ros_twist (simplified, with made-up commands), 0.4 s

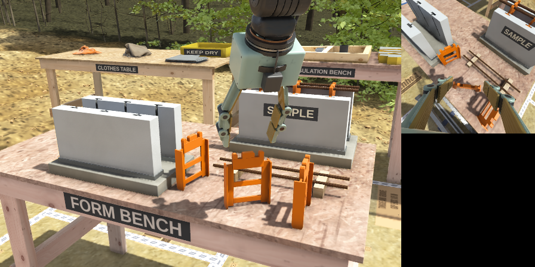R 601 -367 890, 26 -35 -90, -80 -60 0, 98. Base. Camera 336 414 1185, 42 -84 -33, -90 -44 -3

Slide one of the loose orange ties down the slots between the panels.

twist: {linear: {x: 0.000, y: 0.001, z: -0.073}, angular: {x: -0.02, y: 0.00, z: 0.00}}
gripper: {position: 0.099}
cmd_vel: {linear: {x: 0.000, y: 0.000}, angular: {z: 0.000}}
